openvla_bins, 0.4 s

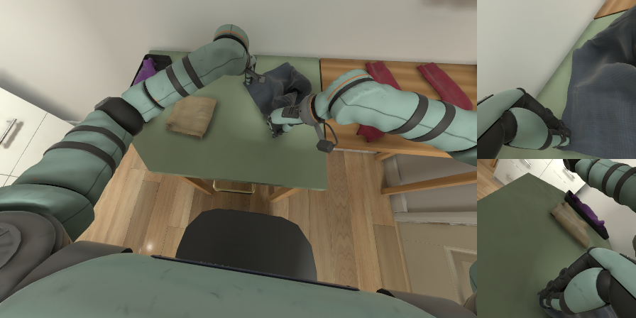R 107 -76 457, 1 32 95, -92 -38 14, 0, tips 11 35 105, 19 37 104, 3 42 106. L 34 -259 531, 5 30 95, -33 90 -27, 0, tips 12 -37 105, 18 -42 105, 4 -38 105. Base. Camera 1202, -4 -33 -94

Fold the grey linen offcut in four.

128 128 128 128 128 128 0 128 128 128 128 128 128 128 128 128 126 130 114 128 128 128 0 126 140 132 129 120 131 127 122 130 128 128 128
